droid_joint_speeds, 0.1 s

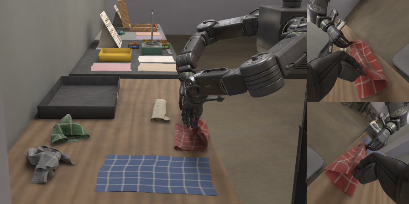R joints 73 54 -101 119 87 -40 -32, 381 -96 78, 2 0 -100, 0 100 0, 0, tips 14 37 102, 18 48 105, 3 47 105, -11 43 102, -23 45 92. L joints 71 53 -98 118 86 -41 -32, 386 90 78, 2 0 -100, 0 100 0, 0, tips 12 -39 102, 17 -48 105, 3 -45 103, -11 -43 102, -23 -45 92. Torso joints 810. Base. Camera 589 1518 570, -4 -96 -27, -100 3 1

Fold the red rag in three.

[0.01, -0.16, -0.08, -0.37, 0.31, 0.05, -0.37, 1.00, 0.000, 0.000, 0.000, 0.000, 0.000, 0.000, 0.000, 0.000, 0.000, 0.000, 0.000, 0.000, 0.000, 0.000, 0.000, -0.08, -0.15, 0.05, -0.38, 0.27, -0.01, -0.37, 1.00, 0.000, 0.000, 0.000, 0.000, 0.000, 0.000, 0.000, 0.000, 0.000, 0.000, 0.000, 0.000, 0.000, 0.000, 0.000, -0.005, 0.000, 0.000, 0.00]
